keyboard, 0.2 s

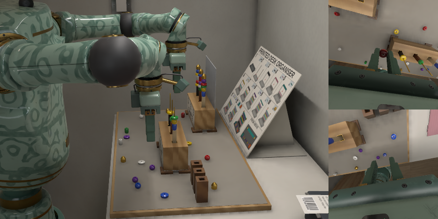R -40 439 1038, 1 100 0, 9 0 -100, 31. L 36 418 1363, 1 100 1, 8 1 -100, 19. Camera 1412, 0 34 94, 100 1 0

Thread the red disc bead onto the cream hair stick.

R> a16 f12 s38 L> a2 r24 s36 x19
